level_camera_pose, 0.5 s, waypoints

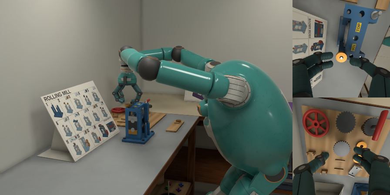R -101 452 2016, 1 100 0, 99 -1 -15, 62, tips 0 -40 145, 12 39 146, -12 39 146. L -90 382 1606, 0 100 0, 97 0 -23, 36, tips 0 27 129, 12 -26 130, -12 -26 130. Base. Camera 1369, 0 22 98, 100 1 0
R475613754501600500599499485062t500500500i500500500m500500500 L478596652500600500597500477036t500500500i500500500m500500500 B500500500

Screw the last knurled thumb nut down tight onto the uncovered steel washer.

Rt500501500 L488589662500600500595500530036t500500501m500501500
